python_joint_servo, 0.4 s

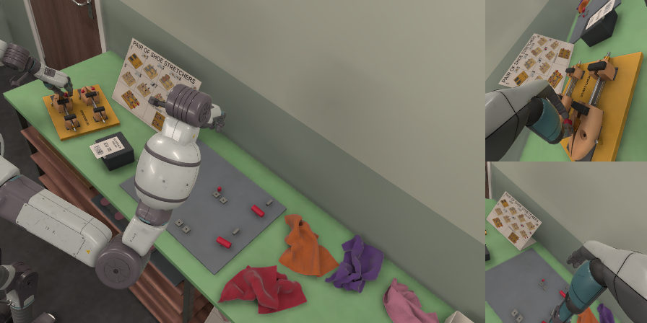R joints 30 67 47 108 75 -111 1, 465 -672 458, 0 0 -100, 100 0 0, 119, tips 21 -14 152, 30 130 154, 6 130 155. L joints 116 53 -119 112 -134 26 -162, 708 155 71, 34 10 -94, -46 89 -7, 3, tips 21 -43 153, 24 -76 155, 9 -55 79. Torso joints 483. Base. Camera -273 -1065 1303, 64 22 -74, 45 -88 13
right.servo_j([0.531, 1.170, 0.826, 1.881, 1.307, -1.931, 0.009])
right.gripper.move(0.119)
right.move_thumb(0.021, -0.014, 0.152)
right.move_index(0.030, 0.130, 0.154)
right.move_middle(0.006, 0.130, 0.155)
left.servo_j([2.024, 0.923, -2.079, 1.958, -2.334, 0.454, -2.823])
left.gripper.move(0.003)
left.move_thumb(0.021, -0.043, 0.153)
left.move_index(0.024, -0.076, 0.155)
left.move_middle(0.009, -0.055, 0.079)
torso.move(0.483)
base.move(0.000, 0.000, 0.000)

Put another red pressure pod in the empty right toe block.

left.gripper.move(0.008)
left.move_thumb(0.021, -0.039, 0.153)
left.move_index(0.023, -0.079, 0.155)
left.move_middle(0.009, -0.056, 0.079)
